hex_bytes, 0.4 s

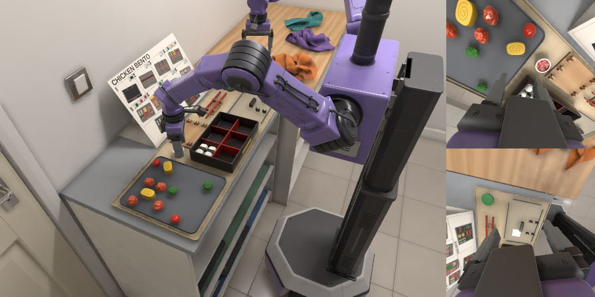R 113 634 1247, -1 100 0, 100 1 -6, 94. L -180 748 801, 1 100 0, 0 0 100, 57. Base. Camera 850, -3 69 72, 100 4 0

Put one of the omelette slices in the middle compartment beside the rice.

8008008008008008000009B37789D680480A5E1655800800800
